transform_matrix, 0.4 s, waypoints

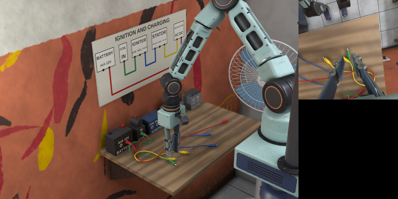R 418 97 72, 0 0 -100, -4 100 0, 26. Base. Camera -481 1093 986, 63 -62 -46, -72 -70 -5
matrix: -0.999 -0.035 0.001 0.418 -0.035 0.999 -0.003 0.097 -0.001 -0.003 -1.000 0.072; gripper: 0.026
base: 0.000 0.000 0.000

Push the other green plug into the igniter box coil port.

matrix: -1.000 0.019 -0.003 0.411 0.019 1.000 -0.001 0.097 0.003 -0.001 -1.000 0.054; gripper: 0.016
